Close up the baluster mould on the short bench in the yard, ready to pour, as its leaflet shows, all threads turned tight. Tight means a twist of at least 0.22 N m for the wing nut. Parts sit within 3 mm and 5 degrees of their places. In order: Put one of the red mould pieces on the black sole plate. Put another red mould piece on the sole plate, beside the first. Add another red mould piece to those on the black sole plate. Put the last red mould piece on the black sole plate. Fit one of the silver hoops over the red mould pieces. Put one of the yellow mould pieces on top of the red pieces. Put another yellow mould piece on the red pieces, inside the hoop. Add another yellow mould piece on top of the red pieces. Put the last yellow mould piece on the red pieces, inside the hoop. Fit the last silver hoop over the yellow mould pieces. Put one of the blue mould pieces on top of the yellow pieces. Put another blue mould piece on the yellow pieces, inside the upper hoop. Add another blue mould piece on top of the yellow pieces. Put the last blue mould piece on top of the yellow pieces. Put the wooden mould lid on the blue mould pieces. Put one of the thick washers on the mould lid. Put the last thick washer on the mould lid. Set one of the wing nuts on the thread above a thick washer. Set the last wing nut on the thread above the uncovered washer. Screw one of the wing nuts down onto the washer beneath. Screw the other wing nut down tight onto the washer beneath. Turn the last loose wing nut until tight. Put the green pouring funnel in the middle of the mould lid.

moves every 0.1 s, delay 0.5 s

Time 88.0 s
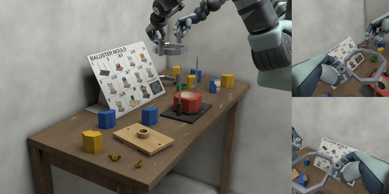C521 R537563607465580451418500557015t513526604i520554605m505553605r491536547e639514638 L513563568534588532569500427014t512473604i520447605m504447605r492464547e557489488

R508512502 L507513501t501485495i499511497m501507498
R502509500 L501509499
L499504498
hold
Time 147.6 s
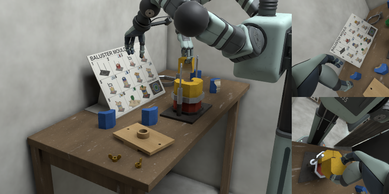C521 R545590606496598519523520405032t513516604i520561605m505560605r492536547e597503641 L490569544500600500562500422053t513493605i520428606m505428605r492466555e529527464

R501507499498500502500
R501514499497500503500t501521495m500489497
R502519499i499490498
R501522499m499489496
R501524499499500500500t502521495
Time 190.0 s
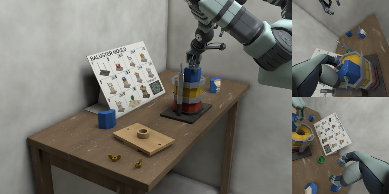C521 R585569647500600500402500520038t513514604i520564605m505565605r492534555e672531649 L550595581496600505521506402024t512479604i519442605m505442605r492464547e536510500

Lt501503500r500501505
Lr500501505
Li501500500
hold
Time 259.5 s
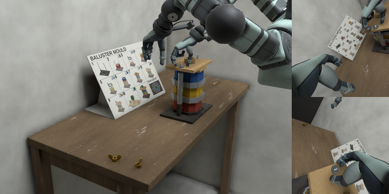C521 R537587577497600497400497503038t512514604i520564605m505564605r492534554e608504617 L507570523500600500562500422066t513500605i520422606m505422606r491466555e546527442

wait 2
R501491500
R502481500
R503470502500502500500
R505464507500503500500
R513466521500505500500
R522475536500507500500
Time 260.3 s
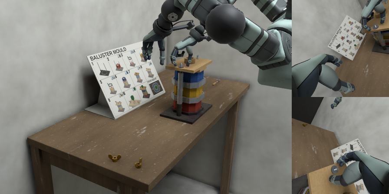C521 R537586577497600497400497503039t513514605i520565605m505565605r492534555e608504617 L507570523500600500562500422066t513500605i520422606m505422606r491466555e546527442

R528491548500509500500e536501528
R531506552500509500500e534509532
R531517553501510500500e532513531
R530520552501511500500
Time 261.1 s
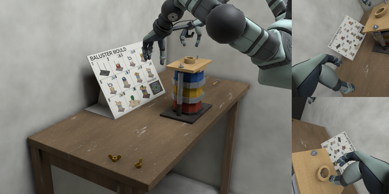C521 R548570596496600497401497517039t513514605i520565605m505565605r492534555e629499627 L507570523500600500562500422066t513500605i520422606m505422606r491466555e546527442

R530523551501512500500e532530520
R529523550501512500500e533532517
R530524550501512500500e533533513
R530523551501512500500e532532509
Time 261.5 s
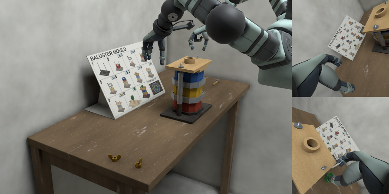C521 R562580621496600499406497534039t513514605i520565605m505565605r492534555e643506638 L507570523500600500562500422066t513500605i520422606m505422606r491466555e546527442

R530522551501512499500e531533507
R530523550501512499500e528535505
R529523550501512500500
R529523550500511500500
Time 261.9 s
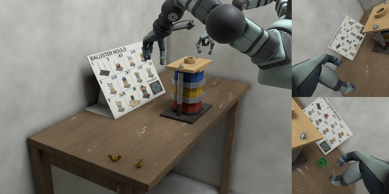C521 R574590643496600499414496550039t513514605i520565605m505565605r492534555e658519647 L507570523500600500562500422066t513500605i520422606m505422606r491466555e546527442

R529524550500511500500
R529525550501511500500
R529528549501510500500
R527530546501509500500
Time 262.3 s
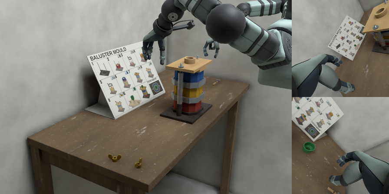C521 R586600665497600501424497564039t513514605i520565605m505565605r492534555e671533650 L507569523500600500562500422066t513500605i520422606m505422606r491466555e546527442

R523535540501508500500
R518538531501507500500
R511537518501505500500
R504534507
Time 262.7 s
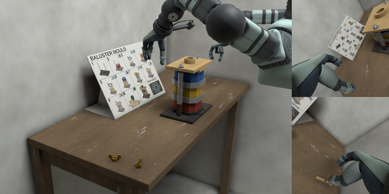C521 R597609684497600501434497575039t513514605i520565605m505565605r492534555e680546650 L507570523500600500562500422066t513500605i520422606m505422606r491466555e546527442

R501526501
R500517499
R500508499
R501504499
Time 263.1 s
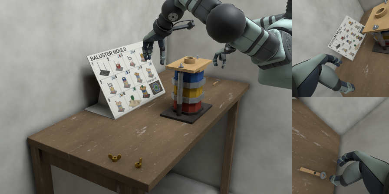C521 R607624702498600502443497582039t513514605i520565605m505565605r492534555e679549650 L507570523500600500562500422066t513500605i520422606m505422606r491466555e546527442

R500502499
R500502499
hold
hold
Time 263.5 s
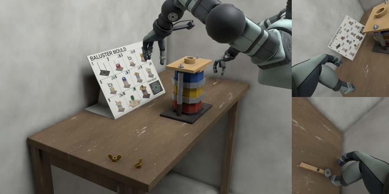C521 R608635704498600503445496583039t513514605i520565605m505565605r492534555e673547652 L507570523500600500562500422066t513500605i520422606m505422606r491466555e546527442

hold
hold
hold
hold
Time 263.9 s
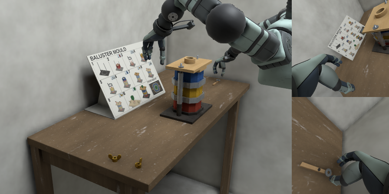C521 R608636704498600503445496583039t513514605i520565605m505565605r492534555e673548652 L507570523500600500562500422066t513500605i520422606m505422606r491466555e546527442

R500500499
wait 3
R501507499500501500500
R500514498
R500518499
R500518499499500500500
R500514499
R500509499
R501506499
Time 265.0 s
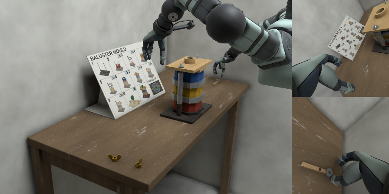C521 R608638703498600503445496584039t513514605i520565605m505565605r492534555e672547653 L507570523500600500562500422066t513500605i520422606m505422606r491466555e546527442

R501504500
hold
R501502499
hold
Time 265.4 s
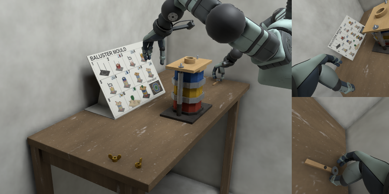C521 R608644703498600502446497584039t513514605i520565605m505565605r492534555e667548654 L507570523500600500562500422066t513500605i520422606m505422606r491466555e546527442

hold
hold
hold
hold
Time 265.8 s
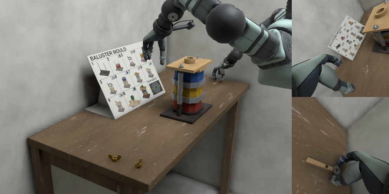C521 R608646703498600502446497584039t513514605i520565605m505565605r492534555e665549654 L507570523500600500562500422066t513500605i520422606m505422606r491466555e546527442

hold
R501500500501500500500t500502500i499498500m500498500
Rt500506500i499495500m500494500
R501501500t500509500i500492500m500491500
Rt500511500i500490500m500489500
Rt500511500i500489500m500489500
Rt500505500i500495500m500494500
Rt500503499i500499500m500499499
Rt501507498i499499499m500498498r500500498
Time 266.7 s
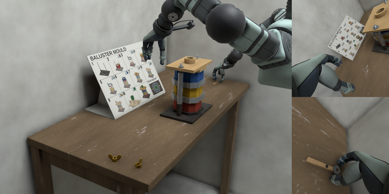C521 R608646703498600503445497584035t513516605i520563605m505563606r492534555e665549654 L507570523500600500562500422066t513500605i520422606m505422606r491466555e546527442

hold
Rt500508498i499495499m500495499r500500497
hold
hold
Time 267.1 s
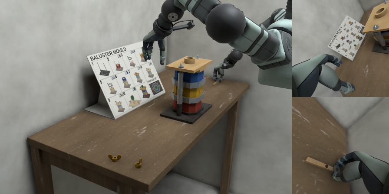C521 R608646703498600503445496584018t513523606i520554606m505553606r492534555e665549654 L507570523500600500562500422066t513500605i520422606m505422606r491466555e546527442

Rr500501498
R501499499
R501494499
R501487500
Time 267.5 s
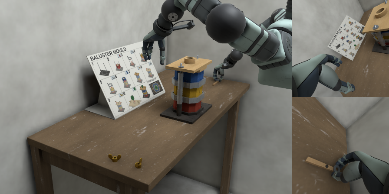C521 R608646703498600503445497584017t513524605i520555606m506554606r492534553e665549654 L507570523500600500562500422066t513500605i520422606m505422606r491466555e546527442

R500478499500499500500
R499470496500498500500
R495463488500495500500e527502492
R490461478500492500500
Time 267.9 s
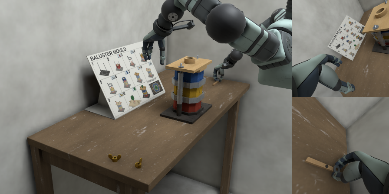C521 R608646703498600503445497584017t512524605i520554606m506553606r492535551e665549654 L507570523500600500562500422066t513500605i520422606m505422606r491466555e546527442

R484461467500489500500t502508498
R479463459500488499500
R476466455500487499500
R476469454500486500500
